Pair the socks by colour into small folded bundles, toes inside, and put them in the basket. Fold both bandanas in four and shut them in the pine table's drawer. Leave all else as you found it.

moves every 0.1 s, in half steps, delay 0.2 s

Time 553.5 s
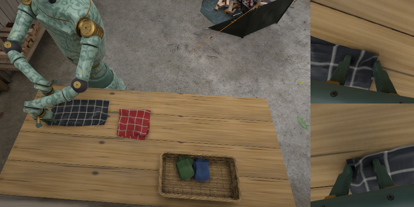C561 R331779403500600500600500503042e285698452 L329780365500600500400500498044e393712395

R501508502500500500500
hold
R501508502500500500497 L503506500503500500496
R503508500 L506506501
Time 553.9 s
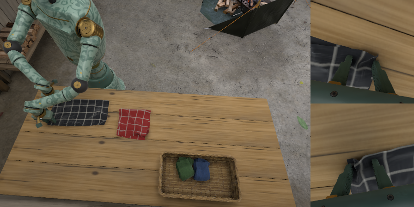C561 R331779403500600500600500503039e285698452 L329780365500600499400500498040e393712395

R504508502500500500496 L506506501500500500496
R506508501 L508506501
R507508502502500499496 L507506502500500500496
R507508502 L508506501e506496495
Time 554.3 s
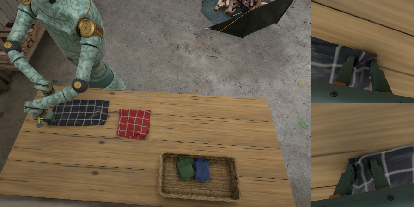C561 R331779403500600499600500503033e285698452 L329780365500600500400500498032e394713395

R507508502500500500495 L507506499502498499496
R510508502 L510506500
R510508502500500500496 L510506500500500500496
R510508502 L513506500
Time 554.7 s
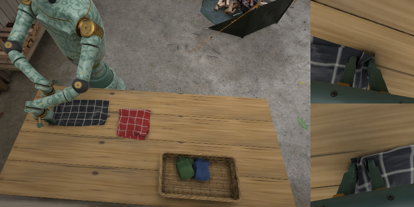C561 R332779403500600500600500503024e286698452 L330780365500600500400500497024e395712395

R510508502502500499496 L510506500500500500496
R511508501 L510506500
R513508503500500500491 L513506500502500499492
R515508503500500500491 L518506500502500499492
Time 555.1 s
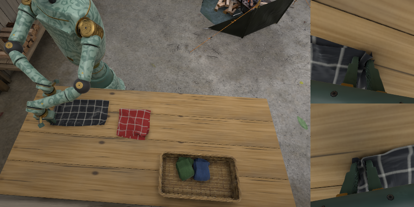C561 R334779403500600500600500503017e287698452 L332780365499600500400499497016e397712394

R514508501 L516506500500500500495
L510506500500500500495
L504506499502500499495
L504506499500500497495
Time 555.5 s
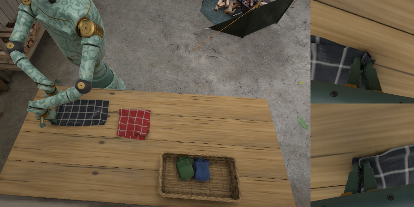C561 R336779403499600500600501503007e289698451 L334780366499600500400499497009e399712394

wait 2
R501506502 L503504500
R501504502
hold
L503502500
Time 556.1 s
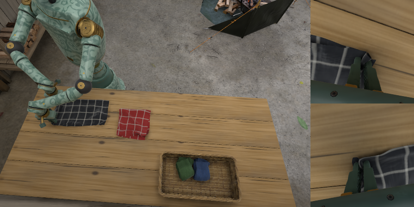C561 R336779403499600500600501503007e289698451 L334780366500600500400500497008e399712394

hold
hold
L502502499
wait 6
R504492502 L504490499
R504480502 L506478501
R504470502500500500495e492476493 L506468501
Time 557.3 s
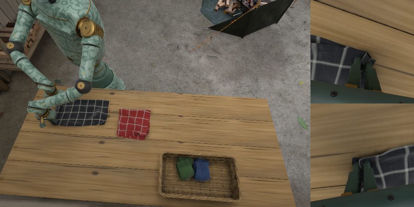C561 R336779403500600500600500503006e289698451 L334780365500600500400500497008e399712394

R504468502e493476495 L504468502
R504468502e493476495 L503468500
R504468499 L504468499
R503470500 L506470501
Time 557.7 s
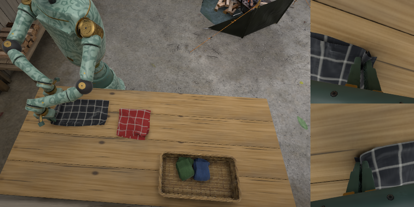C561 R337773404500600500600500503003e287693450 L335773365500600500400500497008e402710392

R504472502 L504470502
R503482503
L501492502
hold
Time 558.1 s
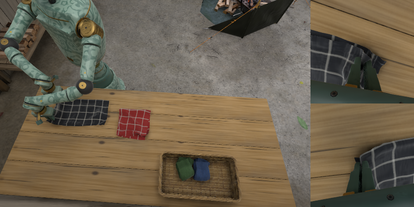C561 R337767404500600500600500503003e286690450 L336768365500600500400500497008e403708390

L500500500
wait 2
R500510500 L500508503
R497518500 L498516504
R496524501 L497520505
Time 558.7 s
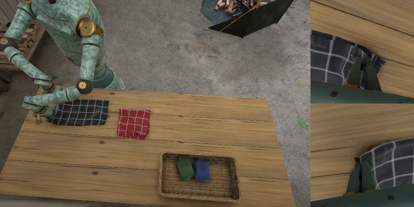C561 R337767404500600500600500503003e286690449 L336768365500600500400500497008e403707390

R496524501 L497518505
R496524501 L498518507
R496522501 L497520505
R496522501 L495520507
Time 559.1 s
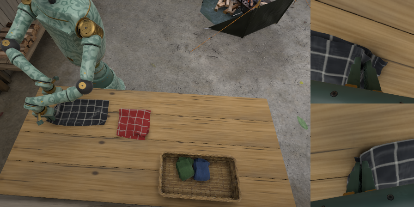C561 R337772404500600500600500503003e287694450 L335772366500600500400500497008e402709392

R496522501 L497518505
L498510504
R498504501
hold
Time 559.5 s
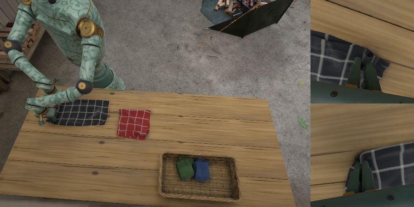C561 R336777404500600500600500503003e288696451 L334776367500600500400500497008e401711393

hold
L500504503500500500508
L499508506500500500510
L497508505500500500506
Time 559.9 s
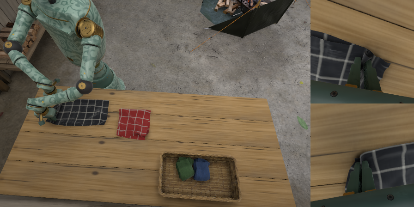C561 R336777404500600500600500503003e287696451 L334776367500600500400500497010e401711393

L493504503500500500509
L488500502
L486498501500500500513
L486498501
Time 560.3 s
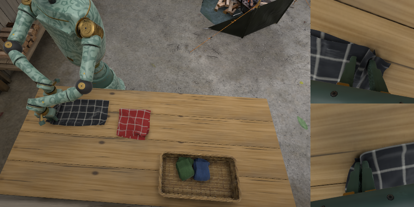C561 R335777404500600500600500503003e287696451 L333778368500600500400500497027e400712393

L487500500498500501511
L487500500
L490498500
L492490499500496500500
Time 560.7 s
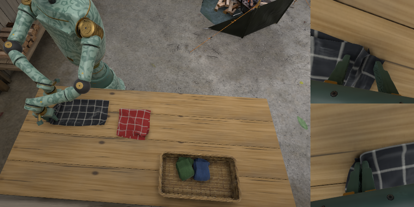C561 R335777404500600500600500503003e287696451 L330778368500600500400500497048e397712394

L492484499500492500500
L493480501500490500500
L496480501500490500500
L497484500500482500500
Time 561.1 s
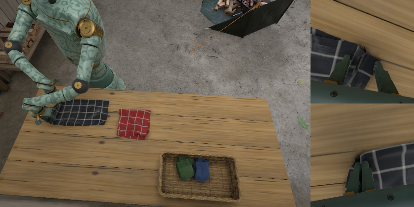C561 R335777404500600500600500503003e287696451 L328775368500600500400500493048e395711394

L497490500501470502497
L496494501500466500500
L497494500500466500500
L497496500500466500500
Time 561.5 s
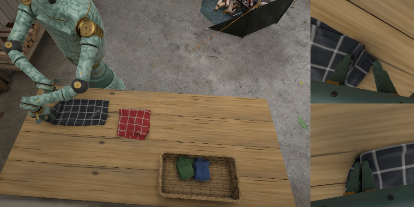C561 R335777404500600500600500503003e287696451 L328773368500600500403500477045e395710393

L500496500500466500497
L498496501500466500500
L498498501500468500500
L498498501500478500500
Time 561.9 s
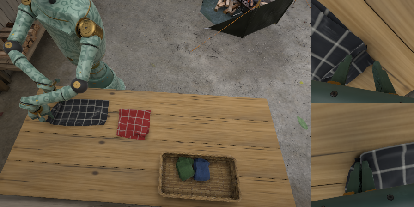C561 R335777404500600500600500503003e287696451 L327772368500600500413500451042e394709393

hold
hold
hold
L503500500500516500500
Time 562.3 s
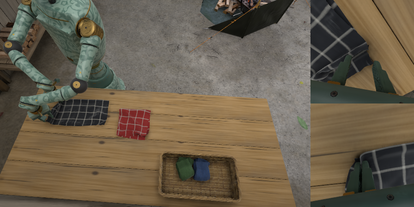C561 R335777404500600500600500503003e287696451 L327772368500600500418500443042e394709393

L503498500500530500503
L503498500500536500500
L503498500500536500500
L503498500500534500500
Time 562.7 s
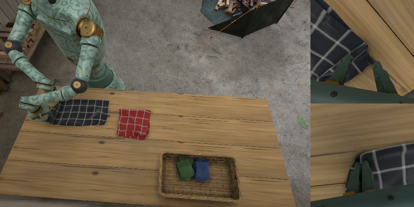C561 R335777404500600500600500503003e287696451 L327772368500600500409500458045e395709393

L501498502500534500500
L501498502500536500500
L501498502500536500503
L502498499500534500500
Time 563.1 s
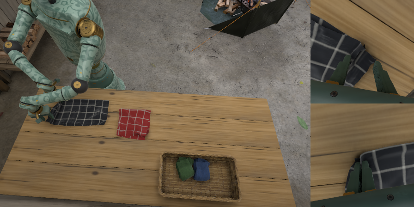C561 R335777404500600500600500503003e287696451 L328772368500600500402500479045e395709393

L500498500500534500500
L501498502500536500500
L501500502500536500503
L500500500500534500500
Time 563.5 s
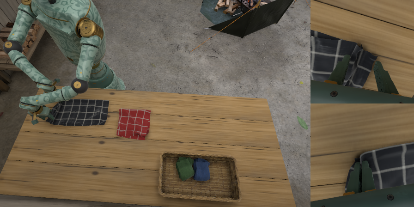C561 R335777404500600500600500503003e287696451 L328772368500600500400500509048e395709393

L500500500498532501500
L500510500498520501500
L501524502500508500500
L501534502
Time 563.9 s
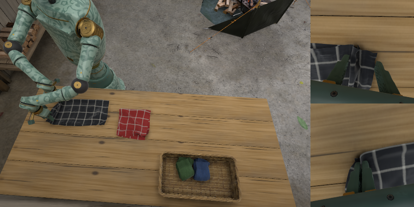C561 R335777404500600500600500503003e287696451 L328772367500600500404500529051e395710393

L501534502
L500526500
L500516500
L500510500
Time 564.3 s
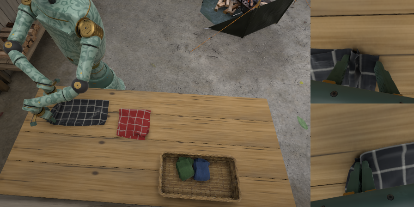C561 R335777404500600500600500503003e287696451 L328779368500600500405500530051e394713395

L500506503
hold
hold
L501506502500500500495
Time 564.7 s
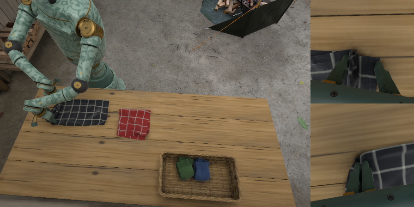C561 R335777404500600500600500503003e287696451 L328780367500600500405500530051e393713395

hold
hold
hold
L501506502501500502496
hold
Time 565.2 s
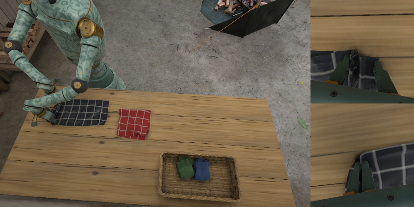C561 R336777404500600500600500503003e287696451 L328780367501600499405501530046e393713395

L503506500501500502495
hold
L506506501501500502496
L507506499
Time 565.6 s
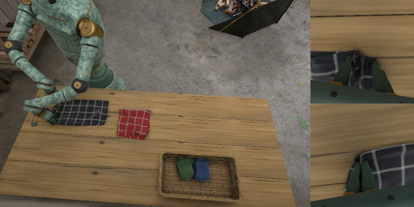C561 R336777404500600500600500503003e287696451 L328780367500600499405500530037e394713395

L507506499501500502496
L508506501
L510506500502500499496
L510506500
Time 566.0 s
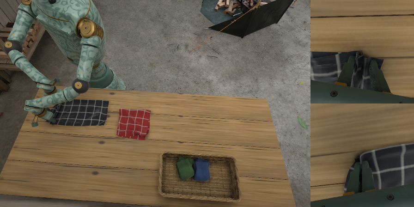C561 R335777404500600500600500503003e287696451 L329780367500600500405500530029e395713395

L509506498500500500496
L510506497
L512506498500498500495
L510506500
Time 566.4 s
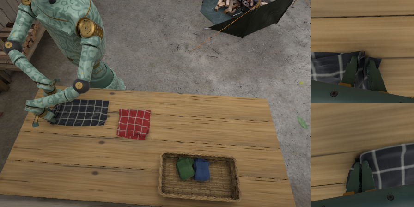C561 R335777404500600500600500503003e287696451 L331780367500600499405500531021e396713395

L509506498503500500494
L512506498
L512506498500500500495
L512504498500500500495
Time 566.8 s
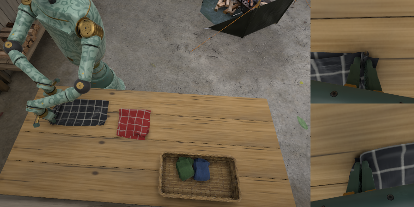C561 R335777404500600500600500503003e287696451 L332780366500600500405500530009e397713395

L512504498
hold
hold
hold
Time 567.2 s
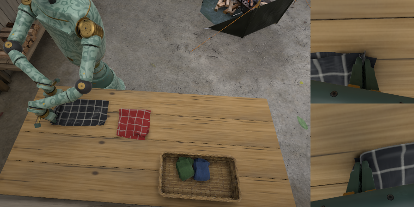C561 R335777404500600500600500503003e287696451 L333780366499600500405499530003e399713394

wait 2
R503496500 L504494499499496498500
R503492500 L506484501499494498500
R504486499 L507474499500492500500
R504482502 L507470499500492500500
R506476501 L508466501500490500500
